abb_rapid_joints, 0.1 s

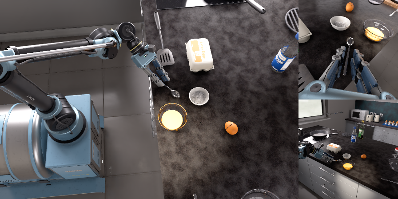R joints -30 -10 119 -55 80 -93, 745 50 944, 55 -61 -58, -76 -64 -5, 23. Camera 650 -552 1980, 3 44 -90, 100 -9 -2
MoveAbsJ [-30.3,-9.7,118.9,-54.7,80.1,-92.9], vmax, fine, tool0;
g_MoveTo 23.0;

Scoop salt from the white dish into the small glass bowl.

MoveAbsJ [-30.3,-9.5,119.4,-54.7,80.1,-93.0], vmax, fine, tool0;
